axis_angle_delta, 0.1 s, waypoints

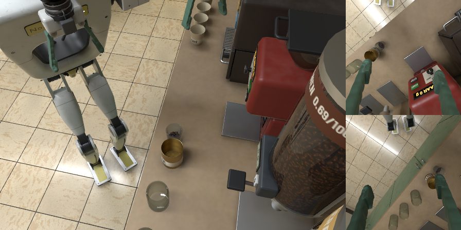R 356 -17 1371, 0 0 -100, 0 100 0, 124. L 424 381 1383, 4 -2 -100, 3 100 -2, 124. Camera 1029 -118 1987, -48 30 -83, 54 84 -1

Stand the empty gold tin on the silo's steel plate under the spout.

right position: -0.1 0.2 0.0; rotation: 0.11 0.99 0.13 0.1
left position: 1.2 0.4 -5.1; rotation: -0.43 -0.79 -0.44 12.0
